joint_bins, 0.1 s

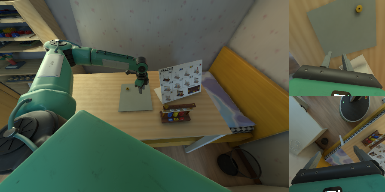R joints 7 112 20 121 -57 100 -144, 375 -418 463, 0 0 -100, 0 100 0, 110. L joints 93 53 -107 110 86 -76 -30, 539 266 145, 0 0 -100, 100 5 0, 36. Torso joints 680. Base. Head 27 51. Camera 122 34 665, 56 29 -78, 45 -89 0

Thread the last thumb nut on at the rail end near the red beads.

128 128 128 128 128 128 128 255 127 130 128 126 128 128 138 84 128 128 128 128 128 128
